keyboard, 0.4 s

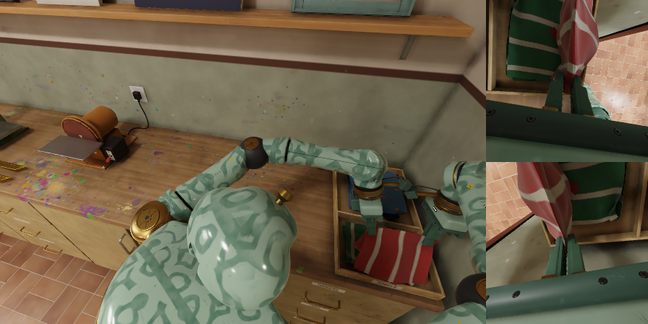R 501 588 309, -3 98 -20, 26 20 94, 4. L 359 582 343, 27 91 -30, -33 -20 -92, 12. Base. Camera 738, -1 68 73, 100 1 0

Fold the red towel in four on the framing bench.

R> a7 r60 s6 i2 l1 z2 L> a8 r59 s6 i2 q1 l1 x5
